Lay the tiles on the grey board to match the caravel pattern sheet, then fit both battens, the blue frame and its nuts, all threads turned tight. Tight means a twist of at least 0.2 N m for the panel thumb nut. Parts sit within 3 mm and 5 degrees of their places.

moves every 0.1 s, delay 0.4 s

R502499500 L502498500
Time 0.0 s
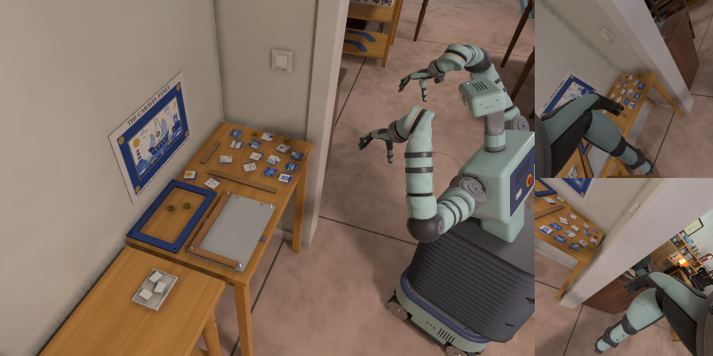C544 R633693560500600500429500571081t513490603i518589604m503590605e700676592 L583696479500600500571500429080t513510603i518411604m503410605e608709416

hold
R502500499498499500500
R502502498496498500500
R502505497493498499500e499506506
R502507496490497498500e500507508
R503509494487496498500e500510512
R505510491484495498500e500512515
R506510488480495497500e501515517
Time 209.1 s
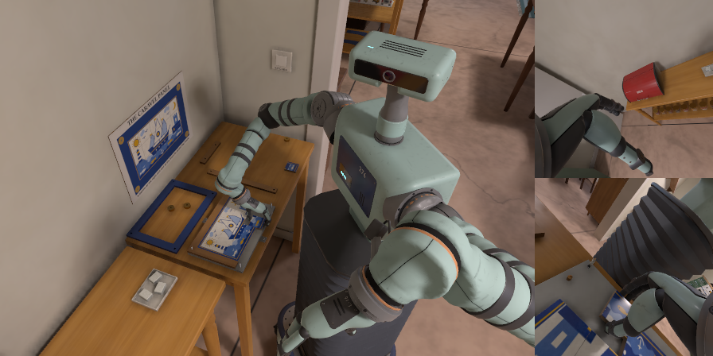C544 R490767470500600500594500466045t512510605i518567605m503567605e501699533 L514629303500600500595500531080t513510603i518411604m503410605e598625307

Rt501517497i500490498m500494499
Rt500506500i500496500m500498500
Rt500499500i500501500m500501500
Rt499499500i500501500m500501500
Rt499498500i500502500m500502500
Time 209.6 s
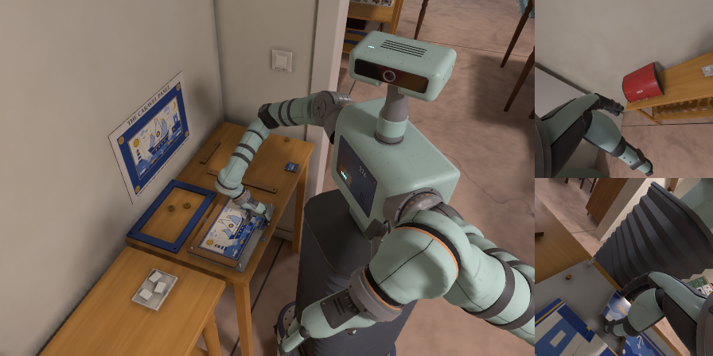C544 R490767470500600500594500466045t512510605i518567605m503567605e501699533 L514629304500600500595500531080t513510603i518411604m503410605e598625307

Rt499498500i500502500m500502500
Rt499496500i500504500m500504500
hold
R501499501500499501500t500497499
R502497501502499506500t500500499
R503495501504500510500
R502494500505501512500
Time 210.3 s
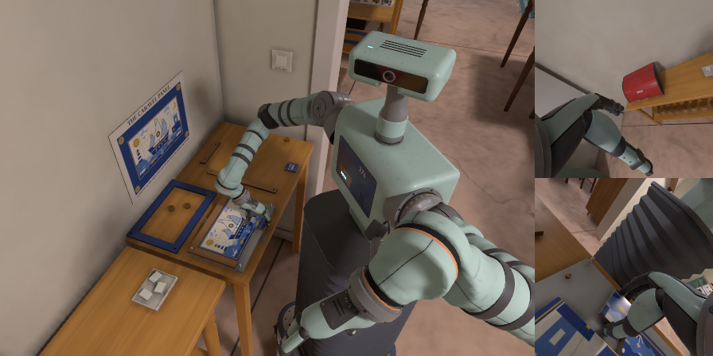C544 R489767469500600500594500466054t512506605i518572605m503572605e501699533 L514629303500600500595500531080t513510603i518411604m503410605e598625307

R500495501504500512500
R494497503502500507500
R489498505501500502500
R488499505
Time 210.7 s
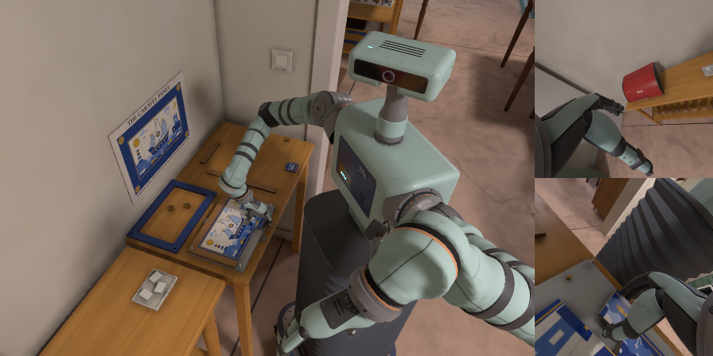C544 R490766470490599504594511466056t512505604i518573605m503573605e501698534 L514629303500600500595500531080t513510603i518411604m503410605e598625307

R490499504
hold
R500498501
Ri499499500
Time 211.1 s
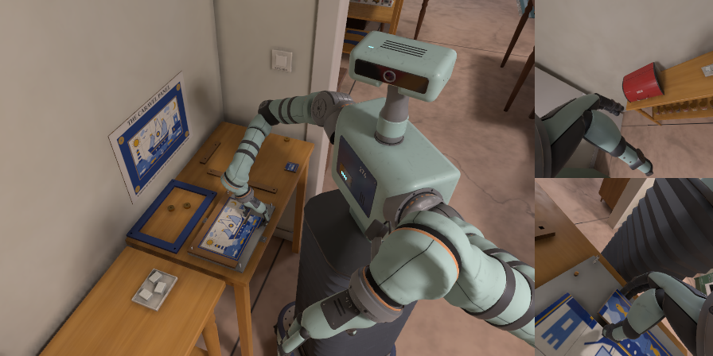C544 R486765471481598508592520467056t512505604i518573605m503573605e501696535 L514629303500600500595500531080t513510603i518411604m503410605e598625307

hold
Rt500498500i499501500m500502500
R502499500i500501500
R504497499i500501500
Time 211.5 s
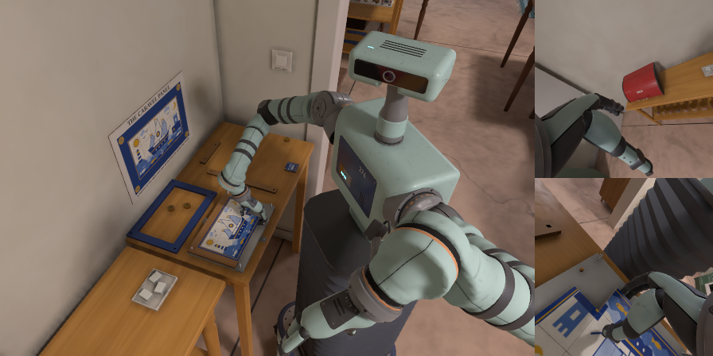C544 R484765472481598508592520467057t512505604i518574605m503574605e501696535 L514629303500600500595500531080t513510603i518411604m503410605e598625307

R504489500498500495500
R501481502496500489500
R501481505495500488500
R504485511496500490500
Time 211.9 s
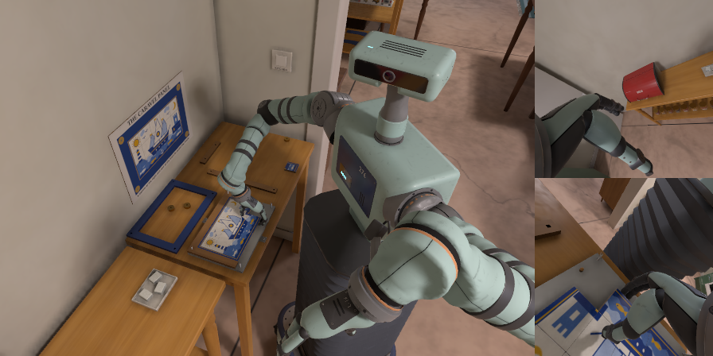C544 R484765471481598508592520467059t512504604i517575605m503575605e501696535 L514629303500600500595500531080t513510603i518411604m503410605e598625307

R513490526497500494500
R521494542498500496500
R526497551
R528498554
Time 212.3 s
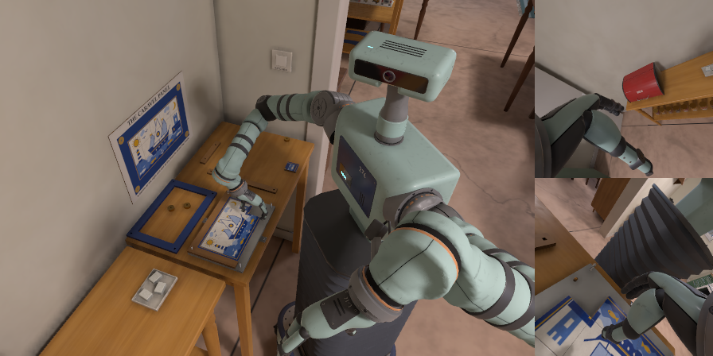C544 R485759472493600503594507466060t512503604i517575605m503576605e499692536 L514629303500600500595500531080t513510603i518411604m503410605e598625307

R529499554
R528499554501501500500
R527499554
R528499554
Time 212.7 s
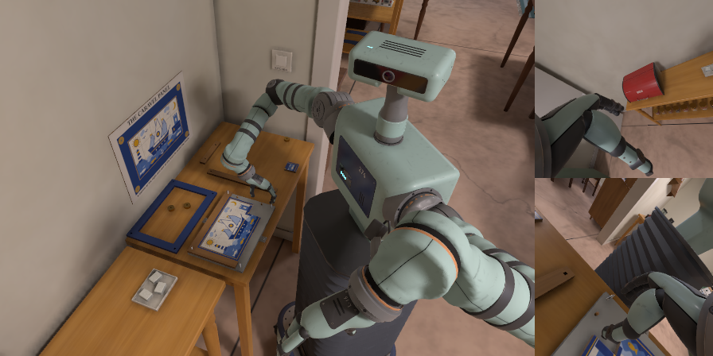C544 R495756491500600499594500466060t512503604i517575605m503576605e508683547 L514629304500600500595500531080t513510603i518411604m503410605e598626306

R528499554
R528499554
R528500554
R526501551
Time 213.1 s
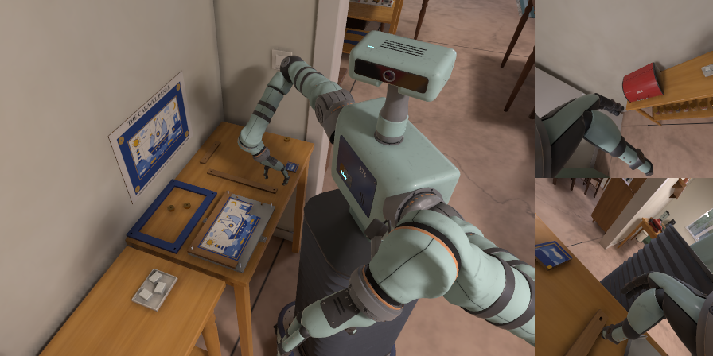C544 R506756512499600500594500465060t512503604i517575605m503576605e521666557 L514629304500600500595500531080t513510603i518411604m503410605e598625307

R519502537
R512505522
R506508510
R502509502
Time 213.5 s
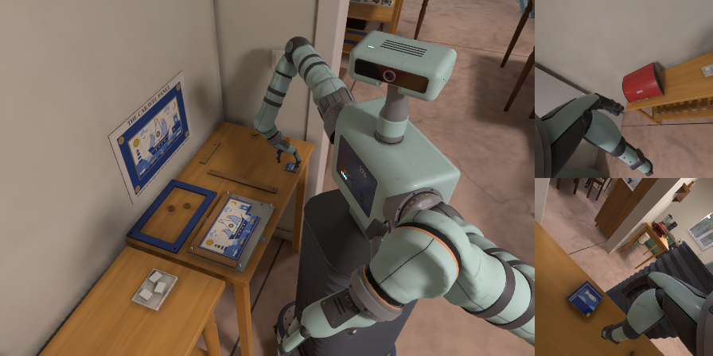C544 R518757535500600500594500465060t512503604i517575605m503576605e525649558 L514629304500600500595500531080t513510603i518411604m503410605e598625307

R500506500
hold
hold
hold
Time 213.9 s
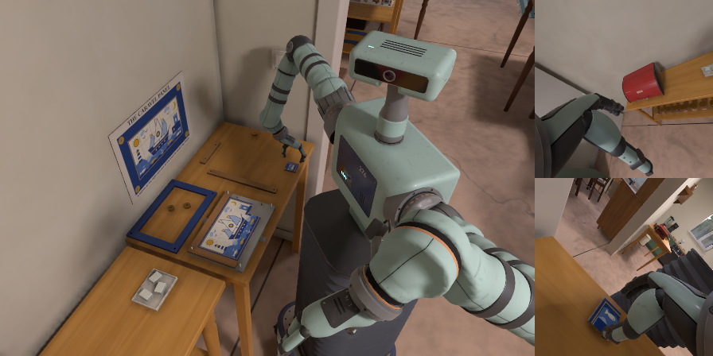C544 R524760547500600500594500465060t512503604i517575605m503576605e526648558 L514629304500600500595500531080t513510603i518411604m503410605e598625307

hold
hold
R500498499
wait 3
R500506499
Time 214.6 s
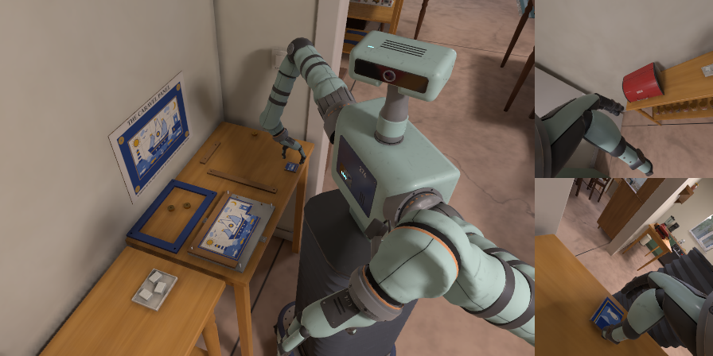C544 R524761547500600500594500465060t512503604i517575605m503576605e527651559 L514629304500600500595500531080t513510603i518411604m503410605e598625307

R500513499
R500515499500501500500
R501514500
R500511500500500500500
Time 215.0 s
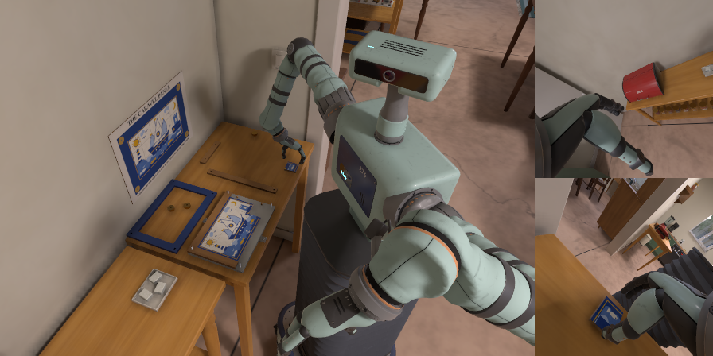C544 R524761547500600500594500465060t512503604i517575605m503576605e527650558 L514629304500600500595500531080t513510603i518411604m503410605e598625307

R500507499
R500503499
hold
hold
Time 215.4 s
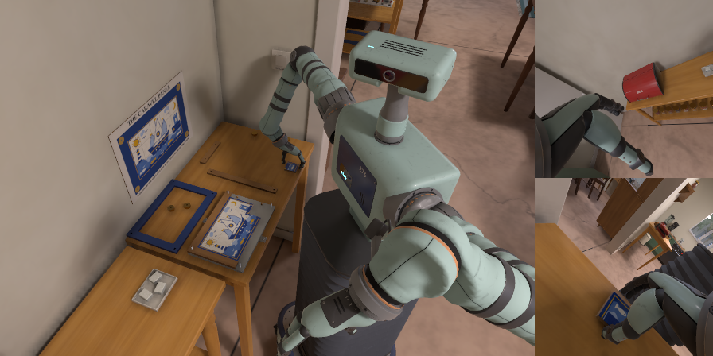C544 R524769546500600500594500465060t512503604i517575605m503576605e529658560 L514629304500600500595500531080t513510603i518411604m503410605e598625307

hold
Rt500505500i500497500m500497500
Rt500507500i500495500m500495500
Ri500495500
Rt500506500i500495500m500495500
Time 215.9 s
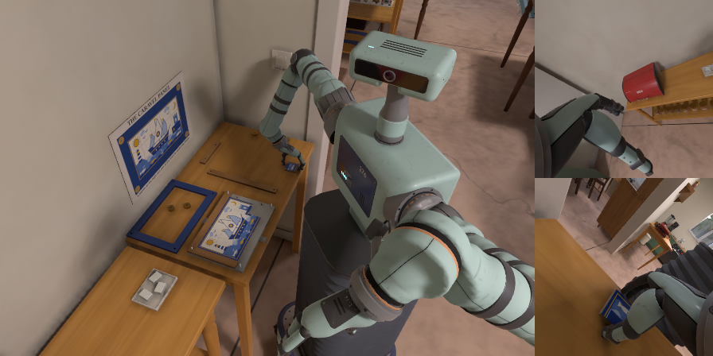C544 R524770546500600500594500465060t512503604i517575605m503576605e530661560 L514629304500600500595500531080t513510603i518411604m503410605e598625307

Rt500505500i500495500m500495500
Rt500500501i501500500m500495500
Rt500501500i500499500m500500501
Rt501509500i500495500m500499500
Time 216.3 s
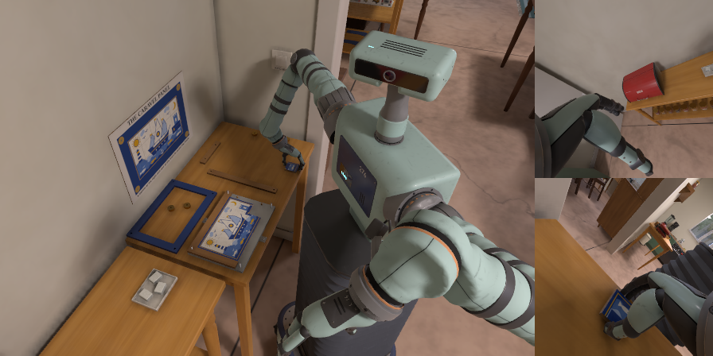C544 R524770546500600500594500465050t512509604i517571605m503572605e530661560 L514629304500600500595500531080t513510603i518411604m503410605e598625307

Rt502518498i500489499m500496499
Rt502522496i500486498m500494498
R501497500
R501486500t501522496i499486498m500493499
R500474499t501521496
R498470495
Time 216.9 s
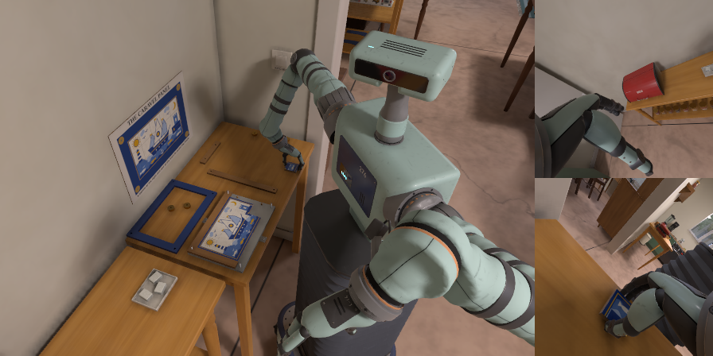C544 R524770546500600500594500465045t513511605i518569605m503569605e530661560 L514629304500600500595500531080t513510603i518411604m503410605e598625307

R495473488
R489482475
R483490462
R478496452
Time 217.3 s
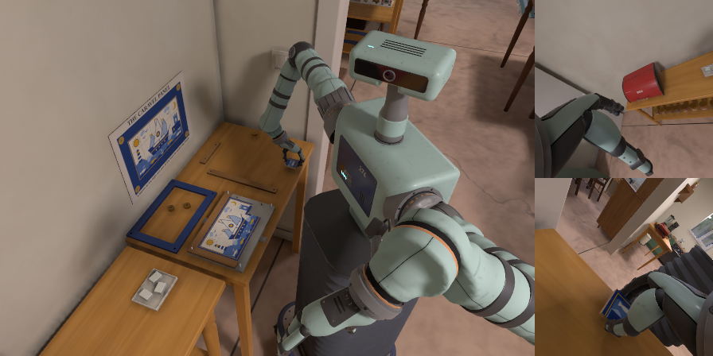C544 R524763546500600500594500465045t512512605i517569605m503569605e528654559 L514629304500600500595500531080t513510603i518411604m503410605e598625307

R476498447499501500500
R475499446
R475499445500501500500
R475499444
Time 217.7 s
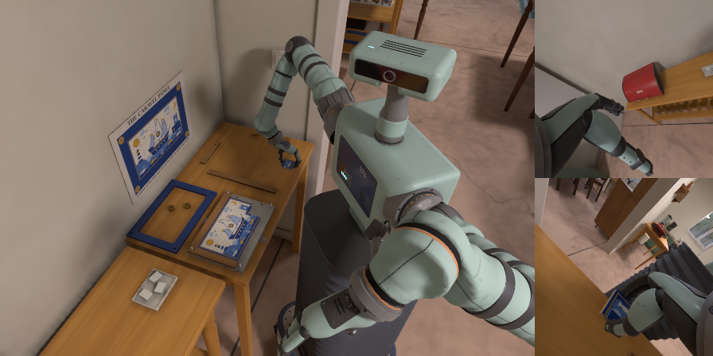C544 R518756533500600500594500465045t512512604i517569605m503569605e525649558 L514629303500600500595500531080t513510603i518411604m503410605e598625307

R475499445500501500500
R476499446
R478500449499501501500
R484501462499501501500
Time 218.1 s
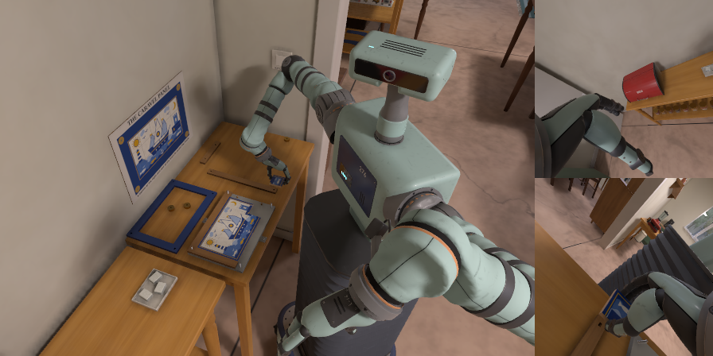C544 R507756509500600500593500464045t512512604i517569605m503569605e522666557 L514629304500600500595500531080t513510603i518411604m503410605e598625307

R491503478
R497505490
R500506498
R501504501
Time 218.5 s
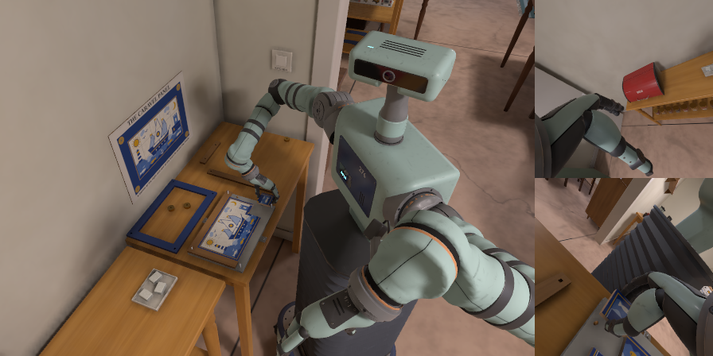C544 R496757486500600500593500463045t512512604i517569605m503569605e510683548 L514629303500600500595500531080t513510603i518411604m503410605e598625307

hold
hold
R500505500
R500511500
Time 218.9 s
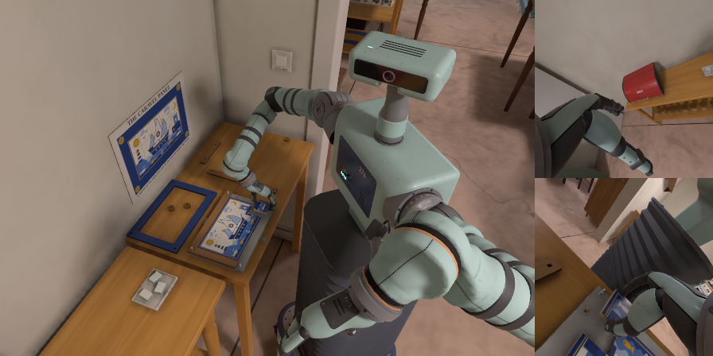C544 R494760482500600500593500463045t512512604i517569605m503569605e507689544 L514629303500600500595500531080t513510603i518411604m503410605e598625307

R501513500
R501512501
R501508500
R500504499
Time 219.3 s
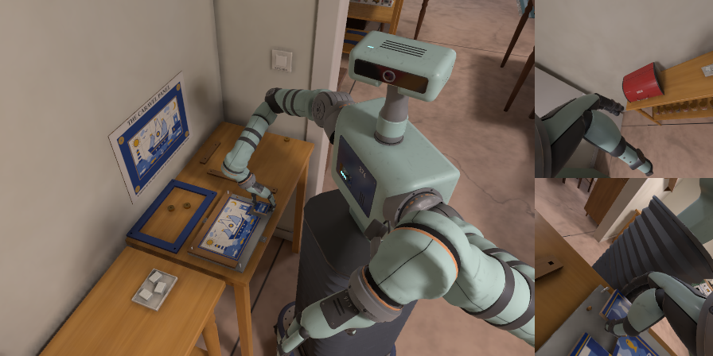C544 R494762482500600500593500463045t512512604i517569605m503569605e507690544 L514629303500600500595500531080t513510603i518411604m503410605e598625307

R500501498
R500499498
R500499498
hold
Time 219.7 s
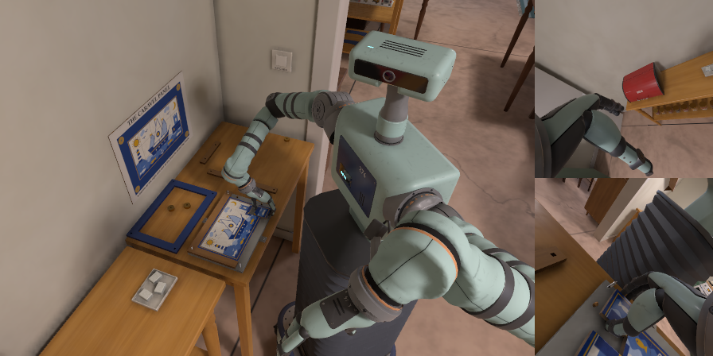C544 R494767482500600500593500463045t512512604i517569605m503569605e508693542 L514629303500600500595500531080t513510603i518411604m503410605e598625307

R500499500
hold
Rt500516497i500489499m500494499
Rt500505500i500496500m500498500
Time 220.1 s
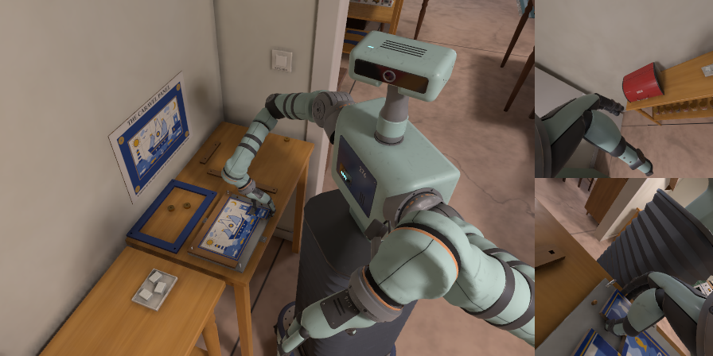C544 R494767481500600500593500463045t513512604i517569605m503569605e508694541 L514629304500600500595500531080t513510603i518411604m503410605e598625307

Rt500499500i500501500m500501500
Rt500499500i500501500
Rt500499500i500502500m500502500
Rt500498500i500502500m500503500
Rt500496500i500504500m500504500
Rt500496500i500503500m500504500
Rt500496500i500501500m500504500
Rt500498500m500499500
R501499501500500501500
R502497500502500505500
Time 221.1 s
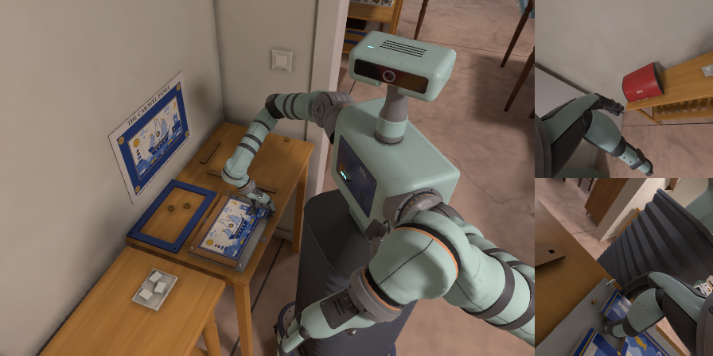C544 R493767481500600500593500463051t513509605i518572605m503572605e507694541 L514629303500600500595500531080t513510603i518411604m503410605e598625307

R502494500504500510500t500501500
R502494500505500513500t500499500
R500495501505500512500t499500500
R495496503503500507500t499500500
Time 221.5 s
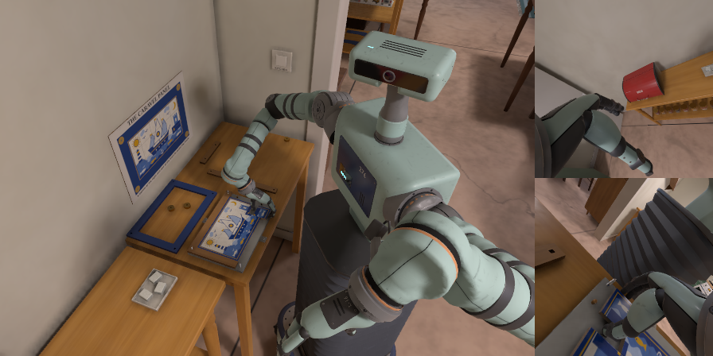C544 R493767481499600500593501463056t513505605i518574605m503574605e508694542 L514629303500600500595500531080t513510603i518411604m503410605e598625307

R489498505t500501500
R488499505
R491499504
R495499503
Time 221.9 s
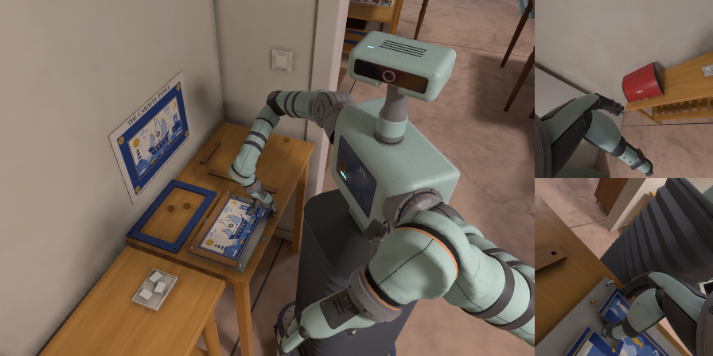C544 R493766481485599506592516463056t513505605i518574605m503573605e509692544 L514629303500600500595500531080t513510603i518411604m503410605e598625307

Ri500499500
Rm500498500
Ri500497500
Rm500497500
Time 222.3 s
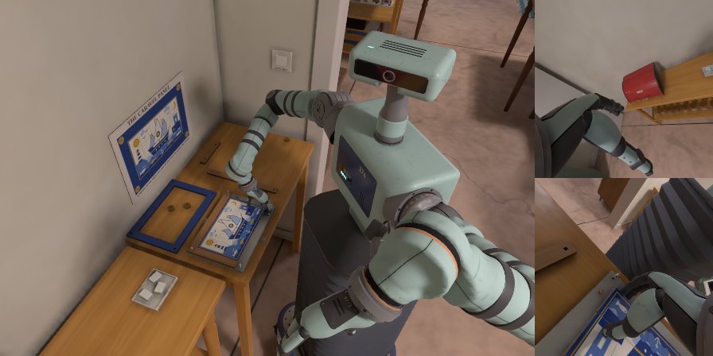C544 R489765483481598508591521464056t512505605i518574605m503573605e508691543 L514629303500600500595500531080t513510603i518411604m503410605e598625307

R500499500i500497500e509512499
Ri500496500m500496500e518524497
Re523529495
Ri499496500e524531492
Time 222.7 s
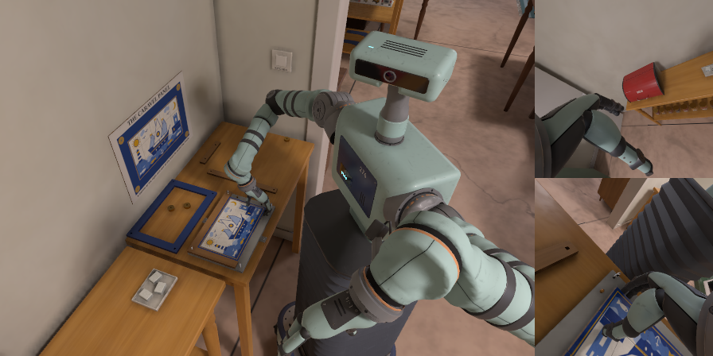C544 R488765483481598508591520464057t513506605i518575605m503575605e508691543 L515629303500600500595500531080t513510603i518411604m503410605e598625307

Re524531489
Rm500496500e518523490
R499499501
Ri500496500
